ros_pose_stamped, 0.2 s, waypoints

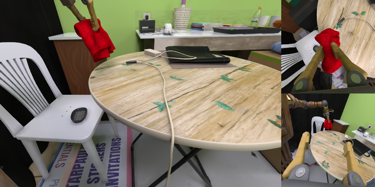R 439 -125 980, -6 100 -7, 100 6 0, 100. L 421 507 895, 47 18 -86, 36 -93 0, 14. Head 40 30. Camera 155 59 913, 65 56 -51, 64 -76 -1
right_pose: {position: {x: 0.4392, y: -0.1247, z: 0.9799}, orientation: {x: -0.499, y: -0.533, z: -0.469, w: 0.496}}
right_gripper: {position: 0.1000}
left_pose: {position: {x: 0.4209, y: 0.5067, z: 0.8947}, orientation: {x: -0.950, y: -0.175, z: -0.256, w: 0.045}}
left_gripper: {position: 0.0143}
head: {pan: 0.700, tilt: 0.524}

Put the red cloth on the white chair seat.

right_pose: {position: {x: 0.4393, y: -0.1250, z: 0.9794}, orientation: {x: -0.500, y: -0.533, z: -0.470, w: 0.496}}
left_pose: {position: {x: 0.3845, y: 0.5627, z: 0.8689}, orientation: {x: -0.942, y: -0.212, z: -0.254, w: 0.056}}
left_gripper: {position: 0.0075}
head: {pan: 0.702, tilt: 0.524}
